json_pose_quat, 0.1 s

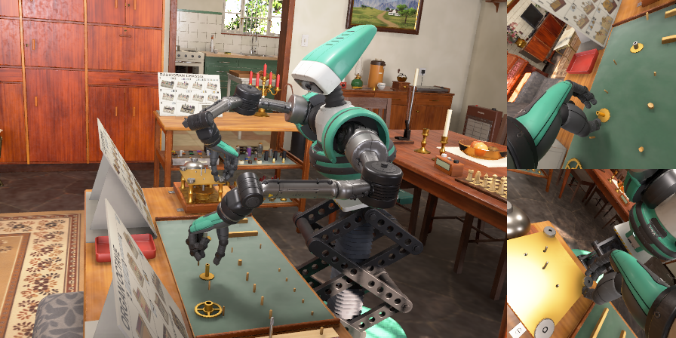R 464 27 119, -1 0 -100, -84 -54 0, 21, tips 15 26 125, 24 62 126, 6 61 126, -10 40 66, -21 39 60. L 527 504 63, 0 0 -100, -81 58 0, 30, tips 15 -24 124, 24 -69 125, 6 -69 125, -10 -40 66, -22 -39 60. Base. Camera 603 1579 595, -15 -95 -27, -99 13 8
{"right": {"position": [0.464, 0.027, 0.119], "rotation": [0.001, 0.877, -0.480, -0.003], "gripper": 0.021, "thumb": [0.015, 0.026, 0.125], "index": [0.024, 0.062, 0.126], "middle": [0.006, 0.061, 0.126], "ring": [-0.010, 0.040, 0.066], "little": [-0.021, 0.039, 0.060]}, "left": {"position": [0.527, 0.504, 0.063], "rotation": [0.001, 0.458, -0.889, 0.001], "gripper": 0.030, "thumb": [0.015, -0.024, 0.124], "index": [0.024, -0.069, 0.125], "middle": [0.006, -0.069, 0.125], "ring": [-0.010, -0.040, 0.066], "little": [-0.022, -0.039, 0.060]}, "base": [0.000, 0.000, 0.000]}

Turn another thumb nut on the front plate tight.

{"right": {"position": [0.464, 0.027, 0.117], "rotation": [0.001, 0.822, -0.569, -0.003], "gripper": 0.004, "thumb": [0.016, 0.037, 0.123], "index": [0.023, 0.054, 0.124], "middle": [0.006, 0.058, 0.124], "ring": [-0.010, 0.040, 0.064], "little": [-0.021, 0.039, 0.058]}, "left": {"position": [0.528, 0.504, 0.063], "thumb": [0.015, -0.025, 0.124], "index": [0.023, -0.069, 0.126], "middle": [0.006, -0.068, 0.125]}, "base": [0.000, 0.000, 0.001]}
